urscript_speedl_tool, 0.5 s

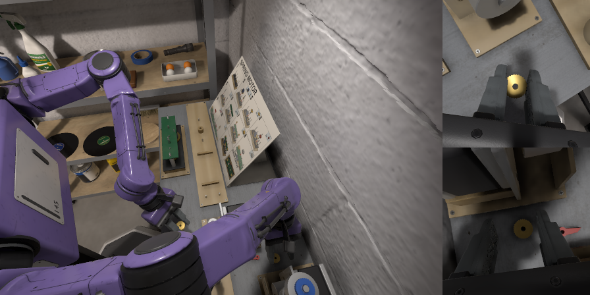R 154 668 129, 9 88 -47, -98 0 -19, 47. L -130 645 205, 43 87 -23, -48 0 -88, 24. Base. Camera 721, -1 79 61, 100 2 0

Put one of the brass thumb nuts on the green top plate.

speedl(in_tool([0.000, 0.000, 0.000, 0.00, 0.00, 0.00]), a=5) # right
rq_move(128) # right
speedl(in_tool([-0.088, -0.167, -0.129, 0.11, 0.00, -0.23]), a=5) # left
rq_move(202) # left
set_base([0.000, 0.000, 0.000])
